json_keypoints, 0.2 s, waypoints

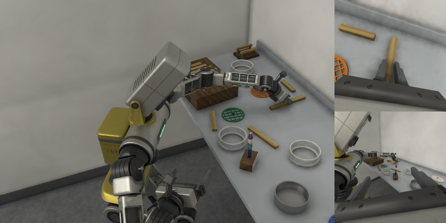R 282 -272 344, 20 97 -12, 95 -16 26, 110. L 595 587 26, 56 41 -72, 60 -80 0, 21. Base. Camera 470 -1019 1174, -24 76 -61, 97 24 -8
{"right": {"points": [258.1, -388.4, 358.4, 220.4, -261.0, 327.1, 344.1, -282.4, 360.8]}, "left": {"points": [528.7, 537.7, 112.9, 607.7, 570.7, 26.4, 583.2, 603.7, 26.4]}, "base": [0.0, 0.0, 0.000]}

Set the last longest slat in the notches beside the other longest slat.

{"right": {"points": [257.3, -388.4, 358.2, 219.5, -261.1, 326.9, 343.2, -282.4, 360.7]}, "left": {"points": [527.9, 537.5, 169.8, 600.6, 578.9, 83.3, 588.6, 595.1, 83.3]}}
